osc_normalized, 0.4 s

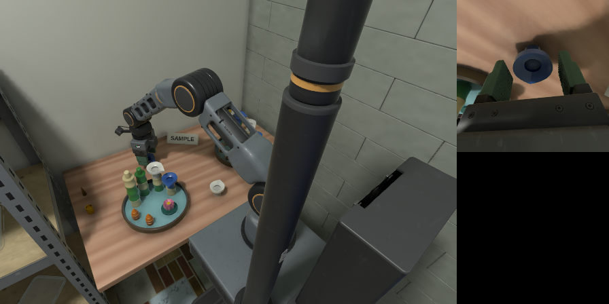R 585 138 48, 1 -1 -100, 71 -71 1, 66. Base. Camera -175 357 704, 59 -48 -65, -61 -79 4

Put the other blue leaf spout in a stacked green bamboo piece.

[0.002, -0.005, -0.006, 0.000, 0.000, 0.000, 0.14, 0.000, 0.000, 0.000]
